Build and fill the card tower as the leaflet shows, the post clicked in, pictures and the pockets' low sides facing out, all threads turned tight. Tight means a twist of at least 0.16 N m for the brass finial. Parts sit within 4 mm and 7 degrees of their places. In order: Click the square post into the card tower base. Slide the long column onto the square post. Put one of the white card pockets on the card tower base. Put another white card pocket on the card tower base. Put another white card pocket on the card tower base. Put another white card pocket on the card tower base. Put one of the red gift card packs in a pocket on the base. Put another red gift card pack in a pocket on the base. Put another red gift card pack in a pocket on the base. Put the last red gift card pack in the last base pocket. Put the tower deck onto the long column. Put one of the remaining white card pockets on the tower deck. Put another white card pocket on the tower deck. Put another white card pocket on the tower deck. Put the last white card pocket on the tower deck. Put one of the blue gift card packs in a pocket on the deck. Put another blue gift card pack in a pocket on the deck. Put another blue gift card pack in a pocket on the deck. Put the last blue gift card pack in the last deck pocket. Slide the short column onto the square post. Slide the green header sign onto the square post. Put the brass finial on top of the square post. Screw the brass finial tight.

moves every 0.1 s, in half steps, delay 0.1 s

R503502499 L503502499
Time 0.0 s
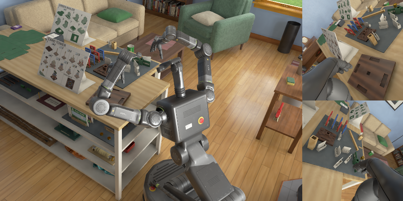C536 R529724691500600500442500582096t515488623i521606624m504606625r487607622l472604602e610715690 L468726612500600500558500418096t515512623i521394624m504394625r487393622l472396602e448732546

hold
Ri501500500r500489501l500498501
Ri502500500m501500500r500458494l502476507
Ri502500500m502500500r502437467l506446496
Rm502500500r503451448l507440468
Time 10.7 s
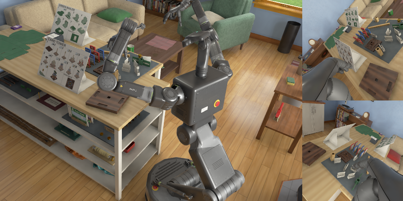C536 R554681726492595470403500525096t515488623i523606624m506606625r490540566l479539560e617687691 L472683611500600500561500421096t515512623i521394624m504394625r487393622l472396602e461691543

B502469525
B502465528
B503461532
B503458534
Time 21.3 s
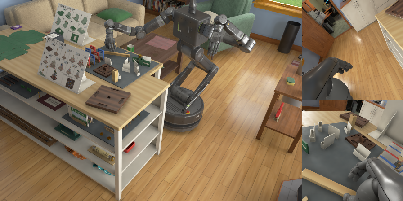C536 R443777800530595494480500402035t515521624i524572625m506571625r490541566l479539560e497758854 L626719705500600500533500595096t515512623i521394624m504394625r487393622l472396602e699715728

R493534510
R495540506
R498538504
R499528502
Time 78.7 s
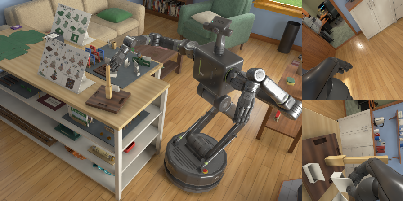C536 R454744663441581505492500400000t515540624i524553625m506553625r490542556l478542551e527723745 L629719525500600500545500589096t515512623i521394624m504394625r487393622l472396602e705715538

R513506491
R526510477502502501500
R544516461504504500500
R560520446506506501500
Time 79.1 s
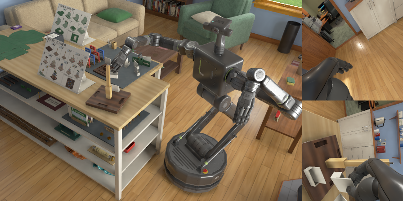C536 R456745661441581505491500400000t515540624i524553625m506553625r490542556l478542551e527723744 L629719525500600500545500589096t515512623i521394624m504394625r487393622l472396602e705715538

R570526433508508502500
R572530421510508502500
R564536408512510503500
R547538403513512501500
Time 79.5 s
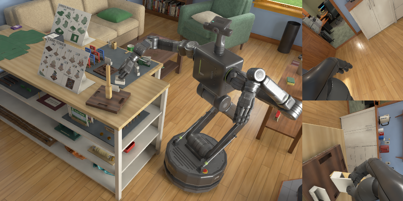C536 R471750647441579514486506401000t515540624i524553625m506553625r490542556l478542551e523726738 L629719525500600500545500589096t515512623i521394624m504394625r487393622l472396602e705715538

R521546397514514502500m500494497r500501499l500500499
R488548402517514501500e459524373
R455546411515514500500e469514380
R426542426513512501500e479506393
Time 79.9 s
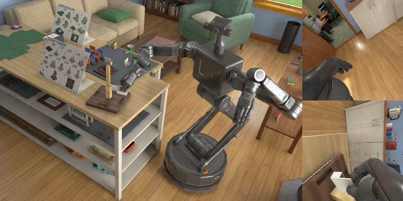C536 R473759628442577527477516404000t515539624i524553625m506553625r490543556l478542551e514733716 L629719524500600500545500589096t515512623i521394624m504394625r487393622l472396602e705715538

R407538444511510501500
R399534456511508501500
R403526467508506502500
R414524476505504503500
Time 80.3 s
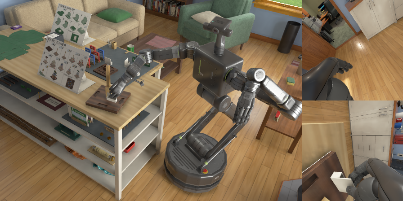C536 R456765617445574538469524408000t515539624i524553625m506553625r490543556l478542550e511734696 L629719524500600500545500589096t515512623i521394624m504394625r487393622l472396602e704715538

R432516484504504502500
R451510493
R473506496
hold
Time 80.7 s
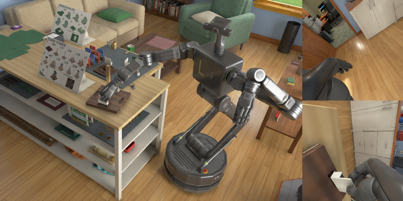C536 R445768613445573541467527409000t515539624i524553625m506553625r490543556l478542550e511733684 L629719524500600500545500589096t515512623i521394624m504394625r487393622l472396602e704715538

hold
hold
hold
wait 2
R501500503
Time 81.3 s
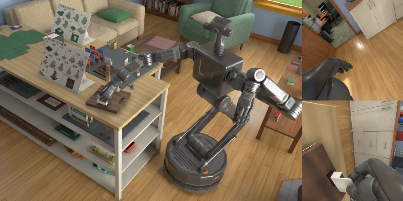C536 R443768613445573541467526409000t515539624i524553625m506553625r490543556l478542550e511733684 L629719524500600500545500589096t515512623i521394624m504394625r487393622l472396602e704715538

hold
hold
R499502502
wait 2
R501514503501500503500
R501522503500498504500
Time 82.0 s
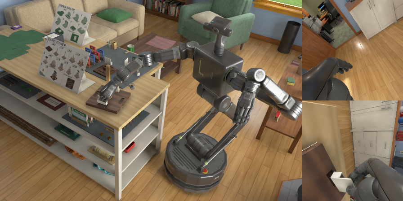C536 R443768613445573541467526409000t515539624i524553625m506553625r490543556l478542550e511733684 L629719524500600500545500589096t515512623i521394624m504394625r487393622l472396602e704715538

R501524503
R498514504499500502500
R500508500
R502504496
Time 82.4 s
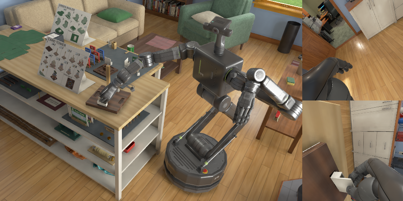C536 R443771614443572540467525409000t515539624i524553625m506553625r490543556l478542550e512734685 L629719524500600500545500589096t515512623i521394624m504394625r487393622l472396602e704715538

R504502491
R503502493497500501500
R501502503488498501500
R500504513478498501500
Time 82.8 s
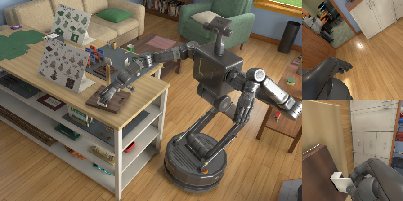C536 R444772612443572540467525409000t515539624i524553625m506553625r490543556l478542550e512735684 L629719524500600500545500589096t515512623i521394624m504394625r487393622l472396602e704715538

R502506521473498501500
R502506519471498500500
R501506518471500500500
R499508517473500501500
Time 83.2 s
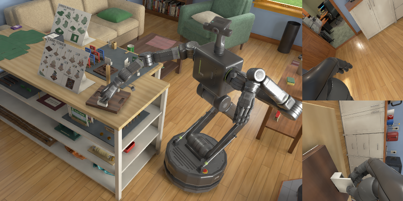C536 R444773615442577527468509406000t515539624i524553625m506553625r490543556l478542550e512738694 L629719524500600500545500589096t515512623i521394624m504394625r487393622l472396602e704715538

R498510514482500501500e506506536
R498510508
hold
hold
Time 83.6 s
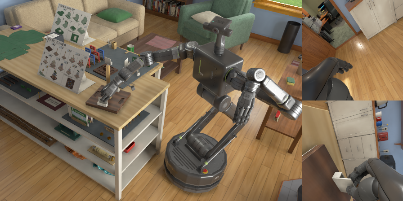C536 R444774617442579517468497405000t515539624i524553625m506553625r490543556l478542550e513740701 L629719525500600500545500589096t515512623i521394624m504394625r487393622l472396602e705715538

hold
Rt500507498i499496499m500496498
Rt500502499i500499499m500499499
Rt500499500i500501500m500501500
Rt500499500m500501500
Rt500498500i500502500m500502500
Rt500498500i500503500m500503500
Rt500495500i500506500m500506500r500499501l500499501
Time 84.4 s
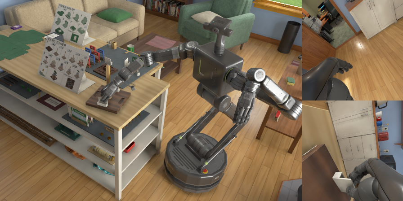C536 R444774617442579517468497405002t515537624i524555625m506555625r490543556l478542550e513740701 L629719524500600500545500589096t515512623i521394624m504394625r487393622l472396602e705715538

Rr500499502l501497503
Rm500504500r500498506l500499504
Rr500499504l501499503
R502500501i500501500r500497504l501500505
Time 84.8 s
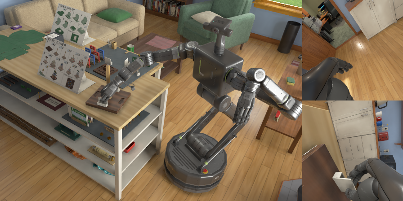C536 R444774617442580517468497405013t514533624i524560625m506561625r490542558l478539553e513740701 L629719524500600500545500589096t515512623i521394624m504394625r487393622l472396602e705715538

R512488499r500498504
R522472495l500500504
R539448492l500500502
R553430491498504499500t500499500i500501500m500501500r500501501
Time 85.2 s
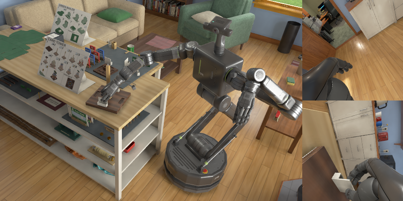C536 R446772616442580517468497405014t515532624i524561625m506561625r490539564l479539558e513740701 L629719524500600500545500589096t515512623i521394624m504394625r487393622l472396602e705715538

R565414497497510497500r500501501
R570412506499518493500r500501501
R564422523498528490500
R554440536495534487500r500500501
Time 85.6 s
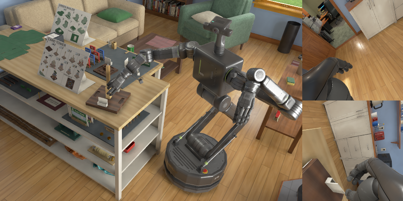C536 R457756616444581519463497407016t515532624i524562625m506562625r490540565l478539559e512735702 L629719524500600500545500589096t515512623i521394624m504394625r487393622l472396602e705715538

R540462547493538486500
R527478552492540488500
R517492554492540488500e500490515
R510500555492540488500
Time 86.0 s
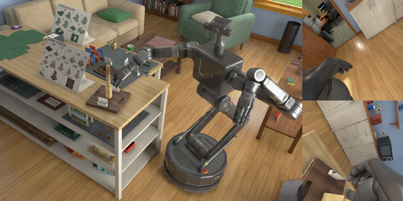C536 R467747624457586528441497419016t515532624i524562625m506562625r490540566l478539559e511732703 L629719524500600500545500589096t515512623i521394624m504394625r487393622l472396602e705715538

R506506558492538490500
R506510558490538489500
R506510560489538491500
R506508560489540491500
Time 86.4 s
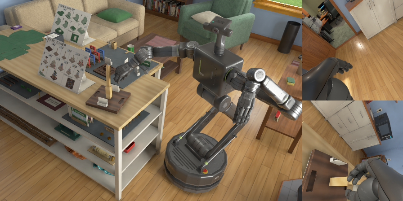C536 R469747635472591532422497438016t515532624i524562625m506562625r490540566l478539559e512732708 L629719524500600500545500589096t515512623i521394624m504394625r487393622l472396602e705715538

R506510560488538492500
R506510560487538494500
R506510560487538494500
R506510560487538494500
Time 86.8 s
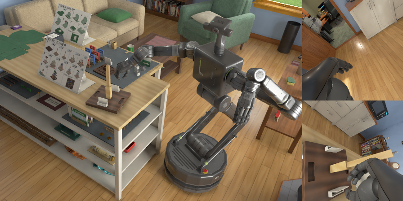C536 R471749647485594529408497461016t515532624i524562625m506562625r490540566l478539559e514733715 L629719524500600500545500589096t515512623i521394624m504394625r487393622l472396602e705715538

R506510560486538496500
R505510562486540496500
R506510560487538499500e515496540
R506510560487538499500
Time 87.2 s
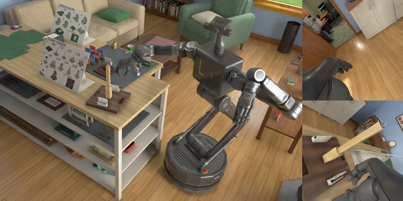C536 R472750659495597523401498487016t515532624i524562625m506562625r490540566l478539559e516735722 L629719525500600500545500589096t515512623i521394624m504394625r487393622l472396602e705715538

R507510561487538500500
R505510562485540500500
R500510562487538500500
R498510561486538502500
